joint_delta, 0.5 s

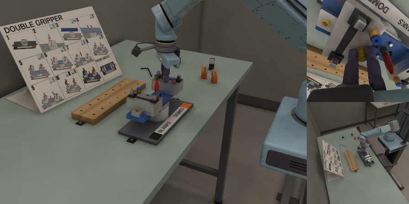R joints -51 52 -63 110 38 67 78, 534 81 125, 0 0 -100, -70 71 0, 12. Torso joints 576. Base. Camera 97 1002 549, 41 -79 -45, -88 -47 2

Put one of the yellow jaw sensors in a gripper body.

R501503502500501500500515 B500500500
